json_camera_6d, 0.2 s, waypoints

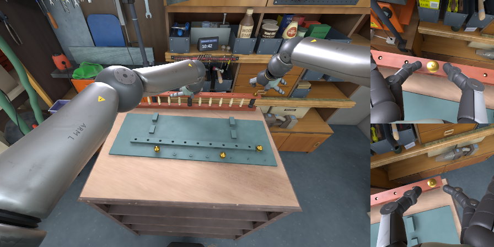R 373 -185 787, 17 9 98, 97 18 -18, 40, tips 0 -29 145, 23 102 129, 0 28 147, -23 101 131. L 25 -175 854, -5 -4 100, 100 -4 5, 40, tips 0 30 145, 23 -103 129, 0 -28 147, -23 -100 131. Base. Head 3 48. Camera 648, 0 -67 -74
{"right": {"position": [0.373, -0.185, 0.787], "rotation": [0.191, -0.980, 0.056, 0.967, 0.178, -0.183], "gripper": 0.040, "thumb": [0.000, -0.029, 0.145], "index": [0.023, 0.102, 0.129], "middle": [0.000, 0.028, 0.147], "ring": [-0.023, 0.101, 0.131]}, "left": {"position": [0.025, -0.175, 0.854], "rotation": [-0.035, -0.998, -0.043, 0.998, -0.038, 0.051], "gripper": 0.040, "thumb": [0.000, 0.030, 0.145], "index": [0.023, -0.103, 0.129], "middle": [0.000, -0.028, 0.147], "ring": [-0.023, -0.100, 0.131]}, "base": [0.000, 0.000, 0.000], "head": [0.050, 0.832]}

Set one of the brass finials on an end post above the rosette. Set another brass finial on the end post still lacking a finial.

{"right": {"position": [0.368, -0.164, 0.777], "rotation": [0.277, -0.960, 0.049, 0.933, 0.257, -0.251], "gripper": 0.041, "thumb": [0.000, -0.030, 0.145], "index": [0.023, 0.102, 0.130], "middle": [0.000, 0.029, 0.147], "ring": [-0.023, 0.103, 0.129]}, "left": {"position": [0.025, -0.181, 0.824], "rotation": [-0.037, -0.998, -0.044, 0.998, -0.039, 0.050], "gripper": 0.040, "thumb": [0.000, 0.030, 0.145], "index": [0.023, -0.102, 0.129], "middle": [0.000, -0.028, 0.147], "ring": [-0.023, -0.104, 0.128]}, "base": [0.000, 0.000, 0.000], "head": [0.050, 0.832]}
